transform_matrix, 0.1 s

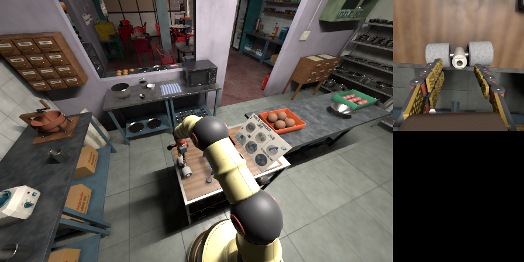R 597 279 172, 0 0 -100, -92 -40 0, 58. Base. Camera 60 194 1025, 69 -2 -72, -3 -100 0
matrix: 0.398 -0.918 -0.001 0.597 -0.918 -0.398 -0.002 0.279 0.001 0.002 -1.000 0.172; gripper: 0.058
base: 0.000 0.000 0.000

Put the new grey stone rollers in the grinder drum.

matrix: 0.399 -0.917 -0.001 0.597 -0.917 -0.399 0.002 0.279 -0.002 0.000 -1.000 0.168
